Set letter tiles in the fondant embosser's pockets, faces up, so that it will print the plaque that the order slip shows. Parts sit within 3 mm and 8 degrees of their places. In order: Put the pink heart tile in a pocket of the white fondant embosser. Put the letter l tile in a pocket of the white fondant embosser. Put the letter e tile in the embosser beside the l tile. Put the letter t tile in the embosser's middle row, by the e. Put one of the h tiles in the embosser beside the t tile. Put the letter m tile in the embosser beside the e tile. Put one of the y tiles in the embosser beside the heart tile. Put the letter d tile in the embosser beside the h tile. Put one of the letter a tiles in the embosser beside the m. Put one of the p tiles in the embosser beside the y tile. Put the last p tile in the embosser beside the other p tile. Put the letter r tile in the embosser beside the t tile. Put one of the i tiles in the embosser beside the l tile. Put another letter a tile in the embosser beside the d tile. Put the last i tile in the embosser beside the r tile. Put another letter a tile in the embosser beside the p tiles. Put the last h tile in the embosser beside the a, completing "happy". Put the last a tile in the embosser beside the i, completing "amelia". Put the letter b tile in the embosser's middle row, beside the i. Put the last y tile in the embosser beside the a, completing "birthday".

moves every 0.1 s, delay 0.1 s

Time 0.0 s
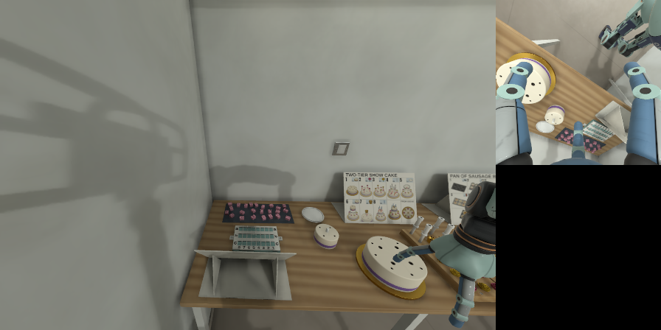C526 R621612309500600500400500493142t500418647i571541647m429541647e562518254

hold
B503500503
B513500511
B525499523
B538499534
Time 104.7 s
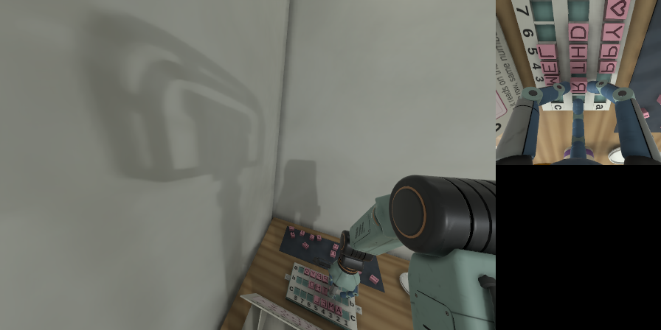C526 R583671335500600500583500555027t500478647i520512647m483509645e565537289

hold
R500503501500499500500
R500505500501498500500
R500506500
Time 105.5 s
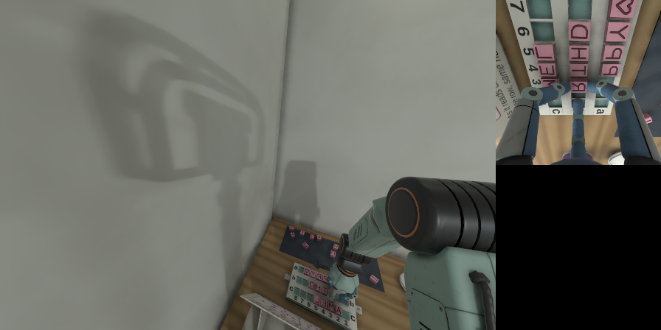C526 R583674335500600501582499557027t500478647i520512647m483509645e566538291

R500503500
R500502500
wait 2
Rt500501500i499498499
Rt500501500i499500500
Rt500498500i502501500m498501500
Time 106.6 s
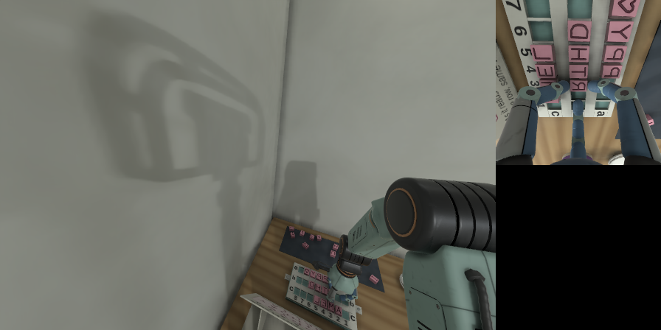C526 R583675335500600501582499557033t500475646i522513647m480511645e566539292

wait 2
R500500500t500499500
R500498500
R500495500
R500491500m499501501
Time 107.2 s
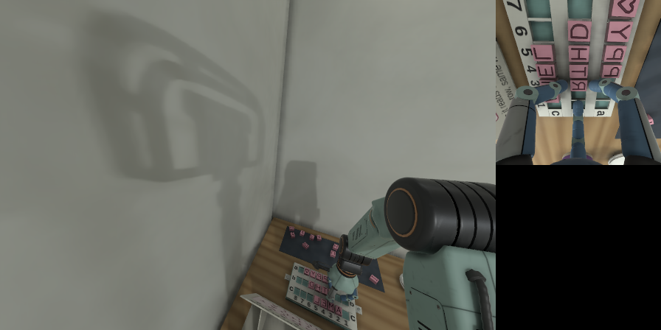C526 R583675335500600501582499557036t500473646i523514647m479512645e566539292

R500488500m498502501
R504488501500497500500
R511490503500494500500
R523493508500488500500m499501500
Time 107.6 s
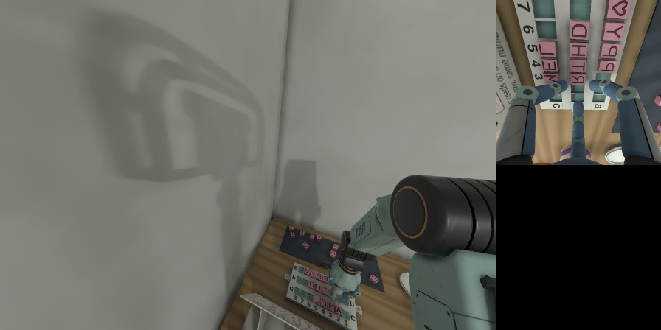C526 R584670335500600501581499559038t500472646i523514647m478513646e566537289

R537496513500480500500
R548498517500473500500
R554500519499470499500
R555501519499469499500
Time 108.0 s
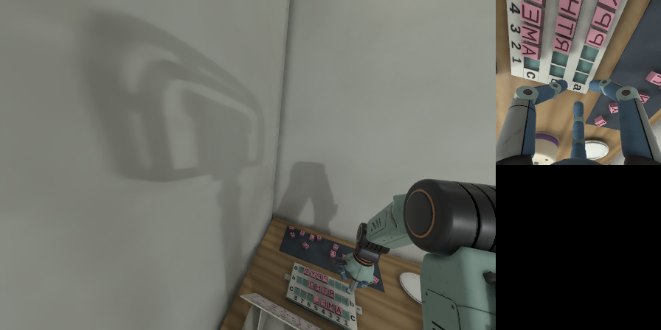C526 R601668341500600501558499582039t500472646i524514647m477514646e572539290

R556502519500468499500
R554505518500469500500
R550510517500472500500
R540512514500477499500
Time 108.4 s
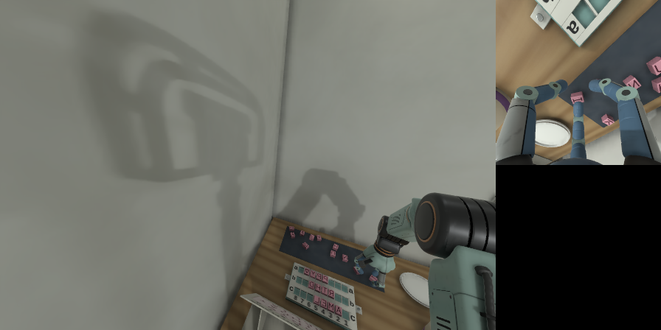C526 R625670348499600500515500599039t500472646i524514647m477514646e585549295

R528510510500483499500
R514506506501491499500
R505503502
hold
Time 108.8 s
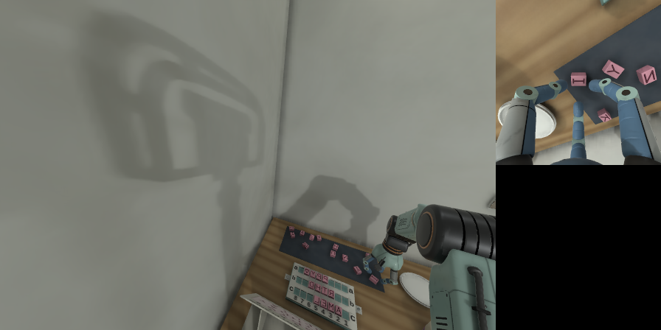C526 R635673352500600500494500600039t500472646i524514647m477514646e592558298

R499500500500500500500
R500500500
hold
R500503500
R499507500
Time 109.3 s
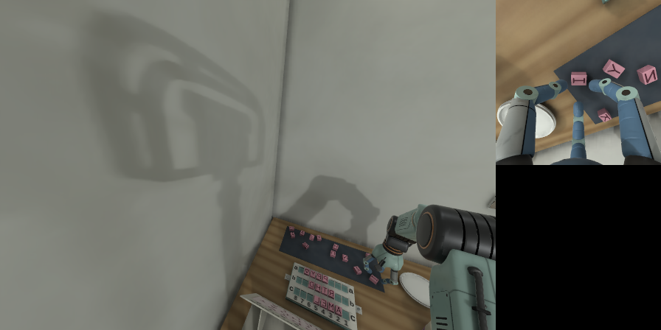C526 R635673352500600500494500600039t500472646i524514647m477514646e592559298

R498510499
R499510499
R500507500
hold
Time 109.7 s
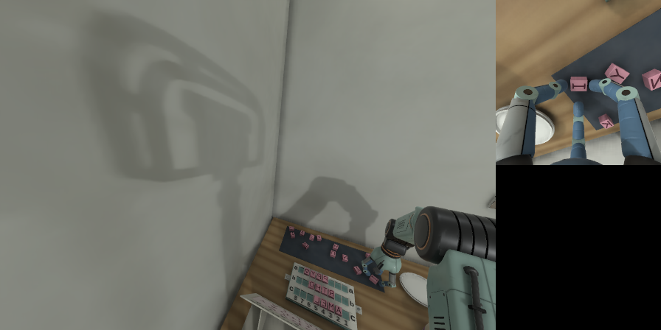C526 R635677352500600500494500600039t500472646i524514647m477514646e593560299

R500501500
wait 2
Rt500505500i496497500m503498500
hold
Ri496497500m503498500
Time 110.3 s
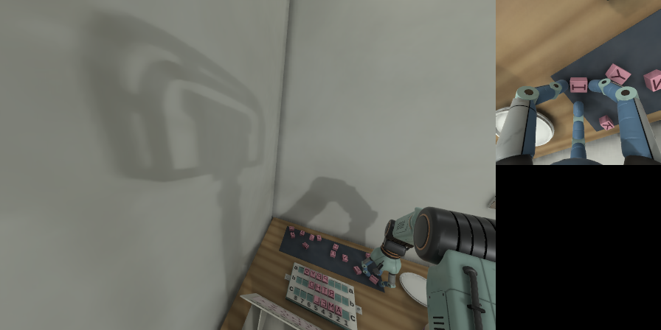C526 R635678352500600500494500600035t500475646i522513647m478513646e593561299

Ri498499499
Rt500502499i496498498m503498499
Rt500503499
hold
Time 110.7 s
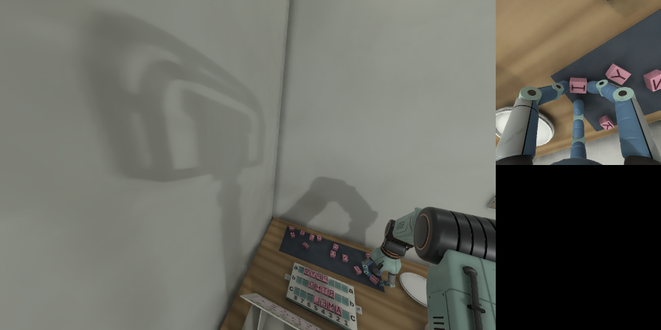C526 R635678352500600500494500600029t500477646i519512646m481511646e593561299

Ri498497499
hold
hold
R500498500
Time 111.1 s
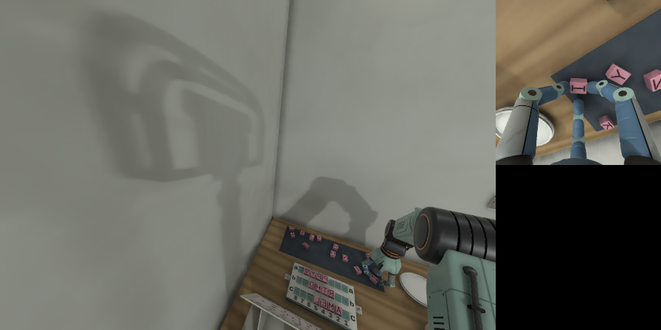C526 R635678352500600500494500600027t500478646i519512646m482510645e593561299

R500495500
R500490500
R500486500
R497483500500498500500
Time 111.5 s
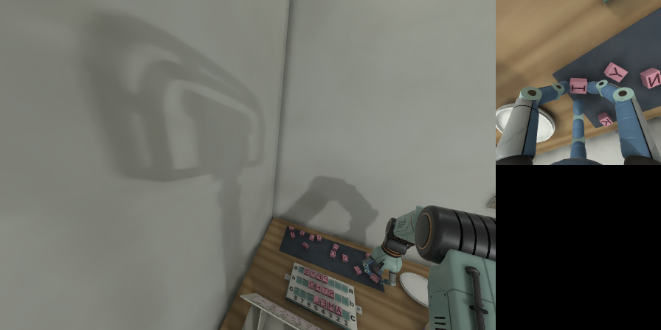C526 R635675352500600500494500600027t500478646i519512646m482510645e592560299

R492482499500493500500
R481483497500485500500
R469489495499476500500
R456493493499466500500i499496500
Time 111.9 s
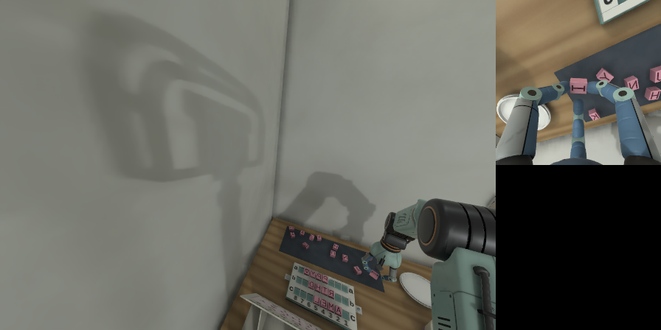C526 R629668351500600500479500598027t500478646i519512646m482510645e589554296

R445497490500458500500
R440499488500453500500
R438500487499452501500
R436500486499451501500
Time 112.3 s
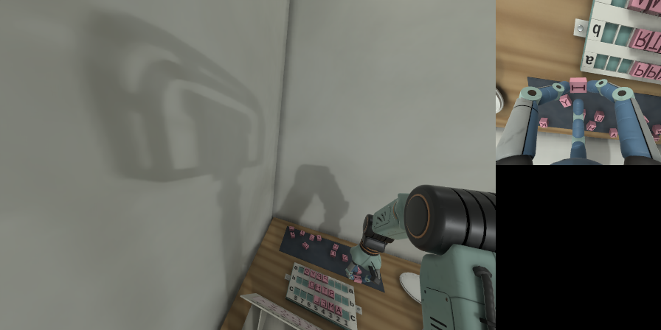C526 R605667347501600500424500565028t500478646i520511647m482510645e577544294

R436500486500451501500
R437500485500452501500
R439501484499453500500
R444504484500456500500
